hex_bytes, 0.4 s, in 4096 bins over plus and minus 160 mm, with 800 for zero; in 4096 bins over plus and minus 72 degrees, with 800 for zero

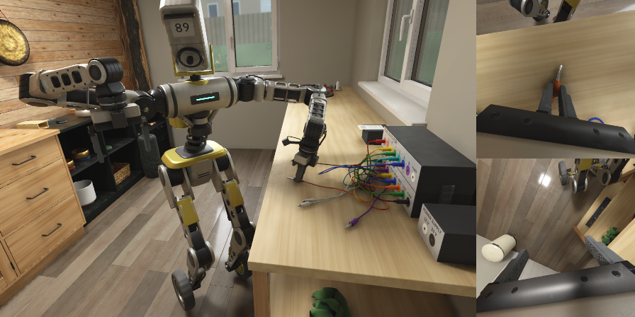R -320 247 684, 0 100 0, 85 0 53, 110. L 204 491 943, -20 97 14, 58 0 81, 12. Base. Camera 507, -2 38 92, 100 6 0

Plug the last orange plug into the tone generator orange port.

80080080080080080000083080A6347FC80080EFFF800800800
